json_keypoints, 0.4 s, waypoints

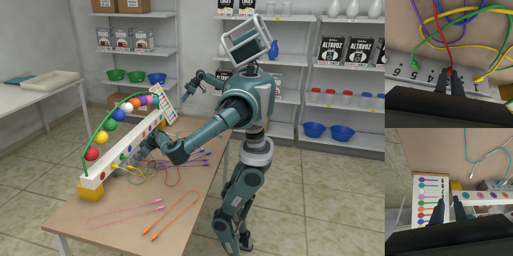R 500 -343 203, 52 21 -82, -38 93 0, 22. L 571 202 53, 63 0 -78, -1 100 0, 11. Base. Camera -105 1307 890, 28 -84 -46, -95 -31 -1
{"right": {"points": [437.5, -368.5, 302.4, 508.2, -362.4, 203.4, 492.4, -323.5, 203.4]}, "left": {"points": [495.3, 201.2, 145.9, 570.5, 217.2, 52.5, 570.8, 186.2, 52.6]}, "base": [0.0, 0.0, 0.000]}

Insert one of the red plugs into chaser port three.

{"right": {"points": [437.6, -368.5, 302.4, 508.3, -362.4, 203.4, 492.4, -323.5, 203.4]}, "left": {"points": [511.7, 201.2, 146.1, 586.9, 211.5, 52.7, 587.1, 191.5, 52.7]}}
